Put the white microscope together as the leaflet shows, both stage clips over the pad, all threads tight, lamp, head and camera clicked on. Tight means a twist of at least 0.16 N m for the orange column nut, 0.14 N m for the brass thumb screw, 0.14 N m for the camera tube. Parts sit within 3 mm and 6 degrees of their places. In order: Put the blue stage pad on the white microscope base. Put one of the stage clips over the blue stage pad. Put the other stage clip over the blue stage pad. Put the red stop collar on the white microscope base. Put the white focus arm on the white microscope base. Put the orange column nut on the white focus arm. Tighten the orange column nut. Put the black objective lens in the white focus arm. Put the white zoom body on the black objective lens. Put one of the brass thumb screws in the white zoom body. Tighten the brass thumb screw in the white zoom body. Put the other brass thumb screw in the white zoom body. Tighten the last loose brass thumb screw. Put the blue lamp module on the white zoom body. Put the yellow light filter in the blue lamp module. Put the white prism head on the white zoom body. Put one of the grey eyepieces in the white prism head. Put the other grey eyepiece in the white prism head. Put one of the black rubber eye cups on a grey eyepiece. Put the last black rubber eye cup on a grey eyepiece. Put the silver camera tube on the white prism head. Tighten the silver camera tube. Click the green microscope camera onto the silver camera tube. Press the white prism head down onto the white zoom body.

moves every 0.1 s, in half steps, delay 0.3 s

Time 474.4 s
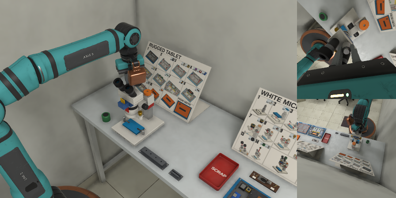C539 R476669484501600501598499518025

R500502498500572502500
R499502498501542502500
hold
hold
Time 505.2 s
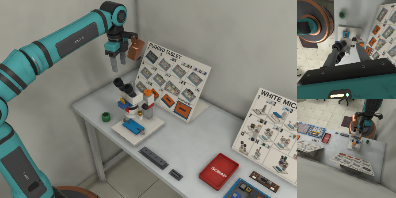C539 R462651494500600500540500592058

R464496519502456500500
R463496519502456500500
R464496520500456502500
R465496520500454502500
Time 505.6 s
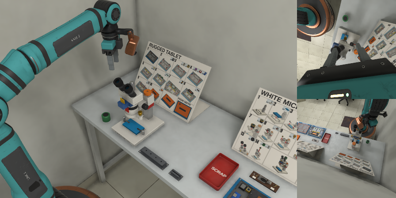C539 R456651497500600500515500599058

R468498522500454502500
R466498520500456500500
R467500519502456500500
R468506518502456500500
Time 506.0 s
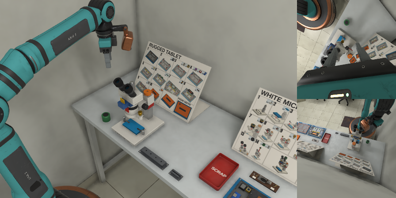C539 R450650501500600500489500599058

R469524514502456501500
R469544510500456500500
R470570505500456500500
R471590499500458500500
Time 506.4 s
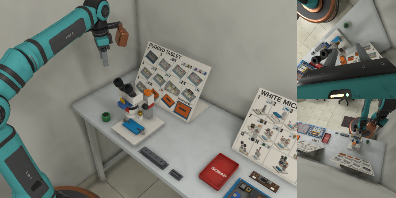C539 R444651505500600500461500592058

R476612490502460501500
R478624485502464501500
R482630484502470501500
R486632486500476500500
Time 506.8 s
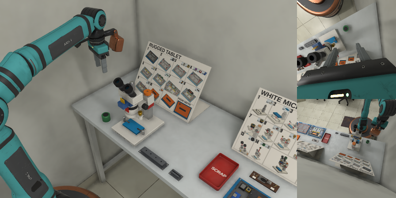C539 R440665506500600500439501580058

R492632488500484500500
R496634490501490499500
R502634493
R502630496
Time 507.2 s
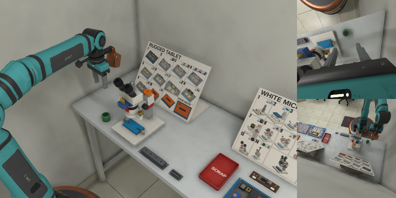C539 R437687504500600499428500569058

R502620496
R500608497
R499590496
R497574497
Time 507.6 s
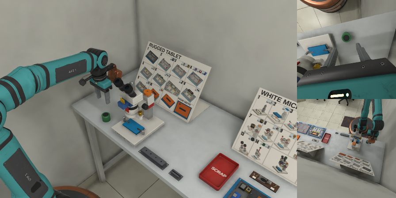C539 R437709504500600500426500568058

R497552497
R497536497
R500518497
hold
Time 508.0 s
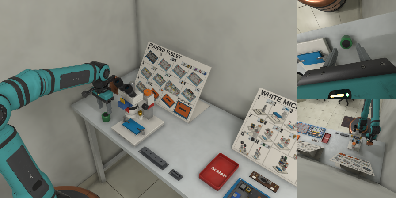C539 R437722504500600500426500568058

hold
hold
hold
R500500497
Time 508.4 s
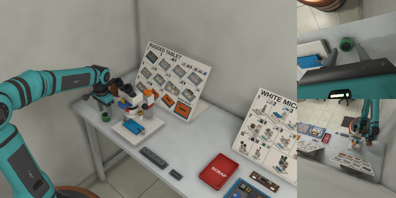C539 R437725504500600500426500568058

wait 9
R500508497
R499518496
R499528496
R499530496499500501500
R499524496
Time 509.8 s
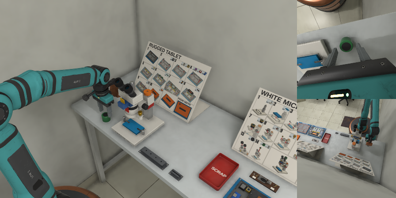C539 R437726504500600500426500568058

R497518497
hold
R497504497
hold
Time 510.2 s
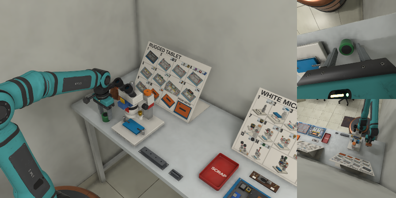C539 R437731503500600499426500568058

hold
R499500499
hold
hold
R500500497
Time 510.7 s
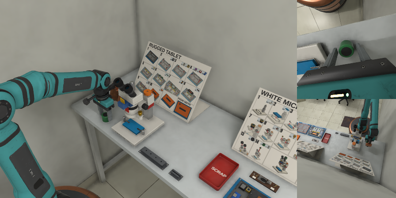C539 R436732503500600499426500568058

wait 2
R500500497500500500460
R502500496500500500460
R503500497500500500460
R501500499501500501490
R500500497501500501490
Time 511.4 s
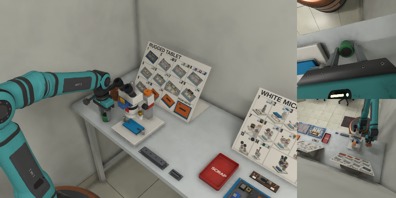C539 R437732503500600499426500568043

R500500497500500500490
hold
hold
hold
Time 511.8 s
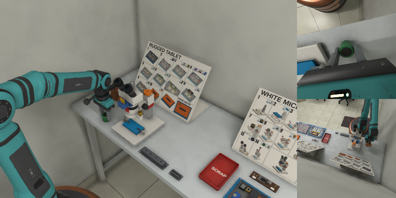C539 R437732503500600500426500568043

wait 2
R499484499
R499464499
R500436497
R500416494
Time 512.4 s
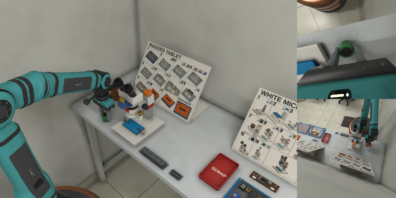C539 R437732503500600499426500568043

R502394496
R502380496
R502370496
R502366496500502500500
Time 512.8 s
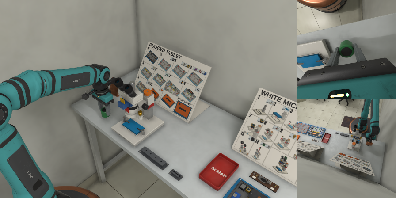C539 R437719503500600499426500568043

R501366499
R500368500
R499368501
R497368500
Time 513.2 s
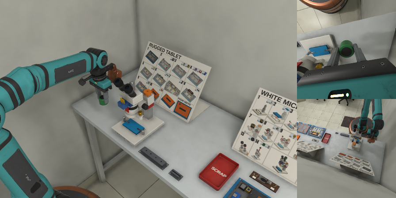C539 R437698503500600500427500568043

R500368497500502500500
R504370496
R519370488
R533376480
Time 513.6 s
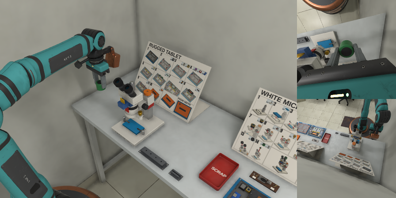C539 R437678503500600500427500568043

R559394466500502500500
R580416456
R600446448
R610468444501502499500
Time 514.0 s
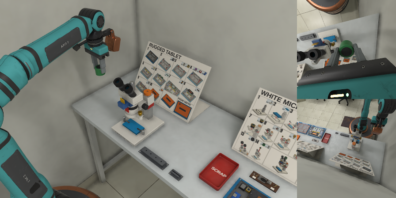C539 R442655501500600500428500569043

R614486442
R614498442
R602512447
R588526455
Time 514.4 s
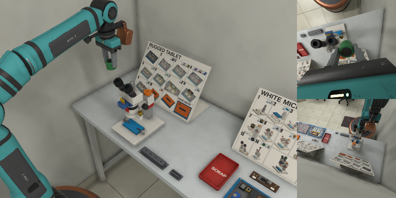C539 R459648493500600501429499570043

R564540468
R540550480
R517546489
R506536494
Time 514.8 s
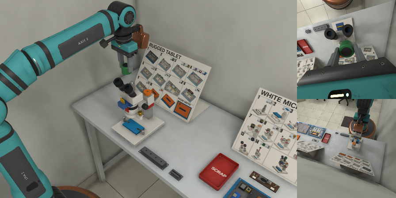C539 R474651485500600501429499570043

R500522497
R499512499500502500500
hold
hold
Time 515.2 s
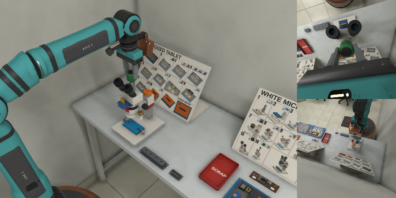C539 R476658485500600500429500570043

R499500496
hold
hold
hold
hold
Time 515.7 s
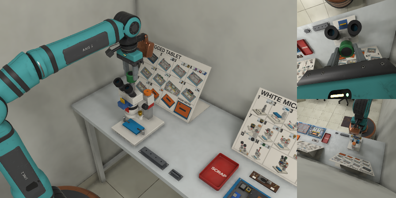C539 R476658485500600500429500571043

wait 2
R500502497
R501504496
R501504496
R501504496
R500504494
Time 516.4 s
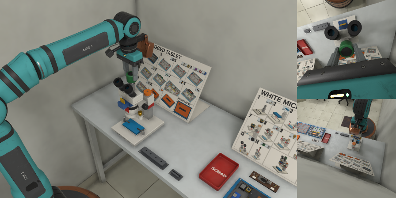C539 R476659485500600500429500571043

R500504494
hold
hold
hold
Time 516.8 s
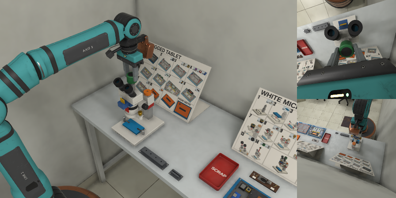C539 R476659484500600500429500571043

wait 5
R499500499
R499502499
hold
R500502497
R499502496
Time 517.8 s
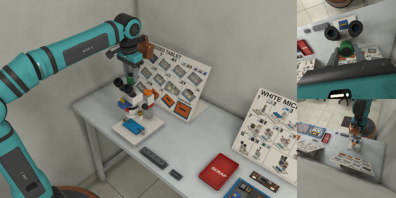C539 R476660484500600500429500571043

R500504497
hold
hold
hold
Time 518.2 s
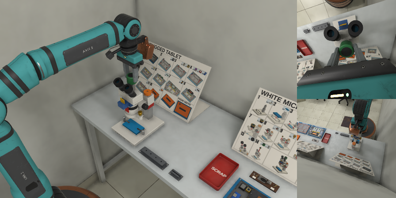C539 R476660484500600500429500571043

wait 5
R500500497
R499502496
hold
R500504494
hold
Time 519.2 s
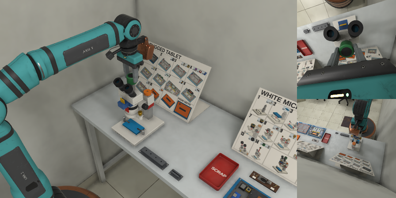C539 R476661484500600500429500571043

R501502496
R500502497
hold
R500502497
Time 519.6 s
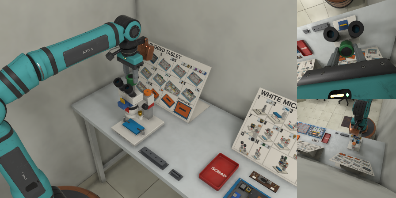C539 R476662484500600500429500571043

R500502497
hold
hold
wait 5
R500502497
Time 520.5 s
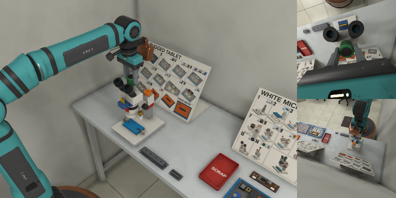C539 R476662484500600500429500571043

R500504497
hold
R500506497
hold
R499508496
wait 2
R500510497
hold
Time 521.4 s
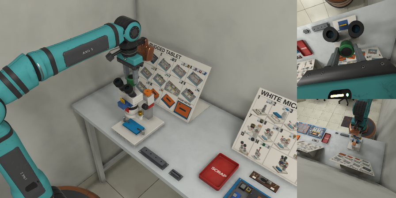C539 R476662484501600501429500571043

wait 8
R500512497
hold
R500514497
R500516497
R500518497
hold
R500520497
hold
hold
hold
hold
hold
hold
hold
R500518497
R500514497
R500510497
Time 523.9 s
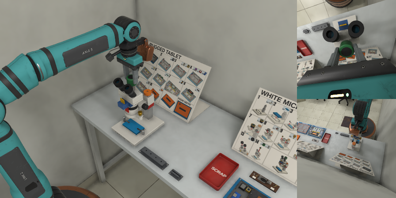C539 R476662484501600500429500571043

R500508497
R500504497
R500502497
R500500497
R500498497
R500496497
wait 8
R500494497
hold
R501494496
hold
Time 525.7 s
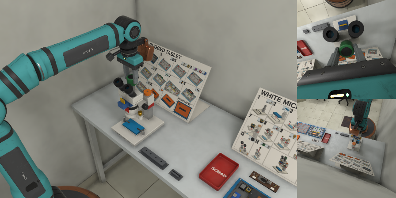C539 R476662484500600500429500571043

hold
hold
hold
hold
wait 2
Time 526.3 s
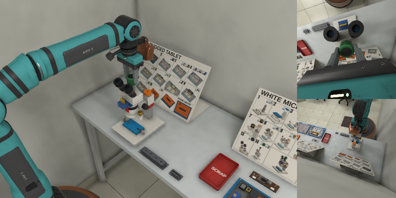C539 R476662484500600500429500571043

hold
R500496497
R500492497
R500486497
R500484497
R500482497
R497482497
R497482497
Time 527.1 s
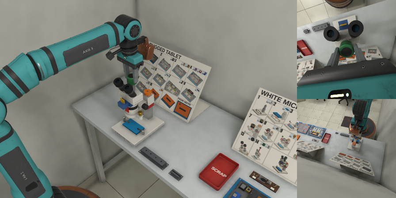C539 R476661484500600500429500571043

R497484497
R500488497
hold
R500498497
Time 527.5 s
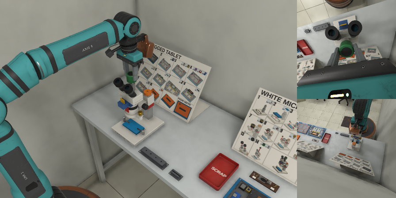C539 R476658484500600500429500571043

R499504496
R499508496
R500510497
R500512497
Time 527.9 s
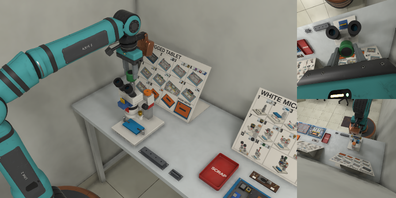C539 R476657484500600500429500571043

R500512497
hold
R501506496
hold
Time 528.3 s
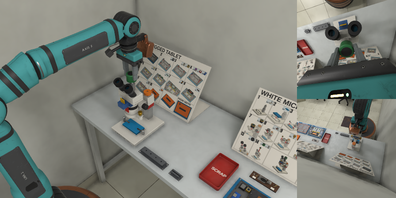C539 R476658484500600500429500571043

R500502497
hold
hold
hold
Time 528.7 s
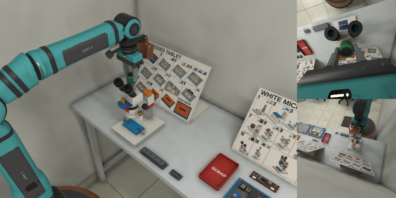C539 R476660484500600500429500571043

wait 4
R501500496
R501502496
hold
R500502497
R500502497
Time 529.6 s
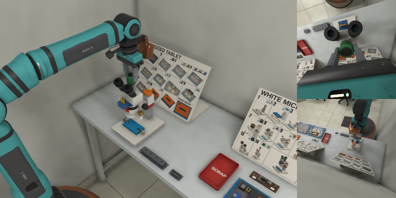C539 R476660484500600500429500571043

R500504497
hold
R500504497
hold
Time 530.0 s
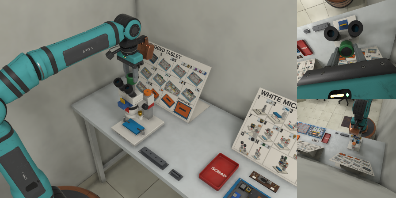C539 R476661484500600500429500571043

R499502496
hold
hold
R500500497
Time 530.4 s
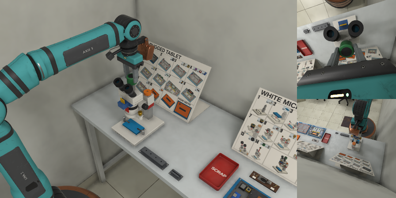C539 R476661484500600500429500571043

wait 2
R500500497
hold
R500502497
hold
R500502497
hold
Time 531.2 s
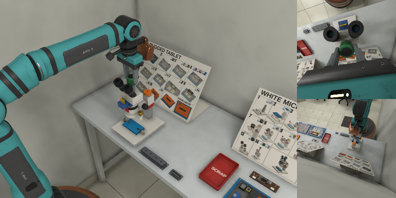C539 R476662484500600500429500571043

hold
hold
hold
hold
R500502494
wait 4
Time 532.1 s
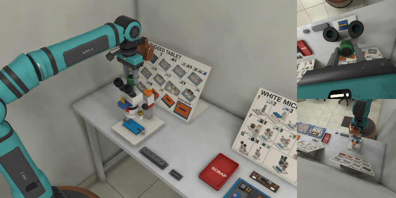C539 R476662484500600500429500571043

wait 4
R500504497
hold
hold
R500504497
hold
hold
hold
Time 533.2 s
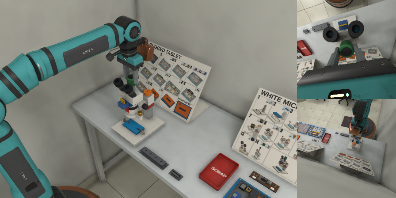C539 R476662484500600501429500571043

hold
R499506496
hold
R499508496
R500510497
R500512497
hold
R500514497
R501516496
R500518497
R500520497
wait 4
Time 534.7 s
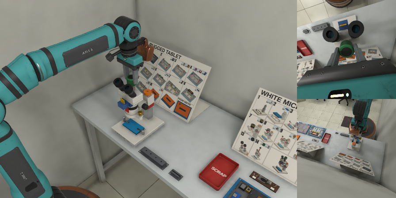C539 R476662484501600501429500571043

hold
R500518497
R500514497
R500510497
R500506497
R500504497
R500502497
R500500497
hold
hold
hold
hold
R500500497500500500509
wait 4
R500498497
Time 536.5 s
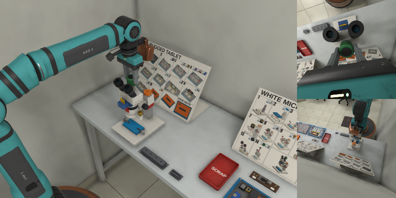C539 R476662484500600500429500571043

hold
R500496497
R500494497
hold
R500492497
R500490497
hold
R499492496500500500509
hold
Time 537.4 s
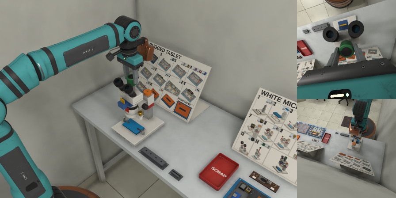C539 R476662484500600500429500571044

hold
hold
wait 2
R500498497501500499505
hold
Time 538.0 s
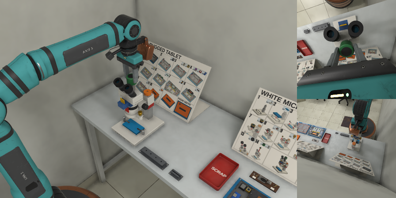C539 R476661484500600500429500571044

R500496497
R500494497
R500490497
R500484497
R500480497
R500478497
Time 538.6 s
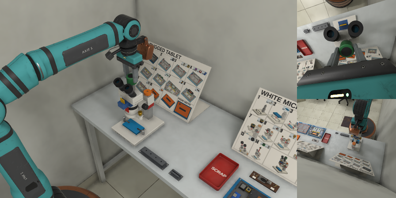C539 R476661484501600500429500571043

R501478496
R501478496
R500480494
R499486496
